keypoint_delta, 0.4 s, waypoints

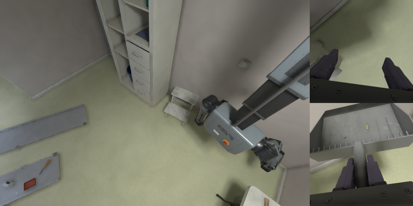R 1267 1530 278, 63 59 51, 59 6 -80, 26. L 826 1403 782, 14 99 -5, 4 -5 -100, 94. Base. Camera 2073, 2 84 55, 100 -2 0

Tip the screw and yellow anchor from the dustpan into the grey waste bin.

R530492519550500433509496470 L500500501 B500500500
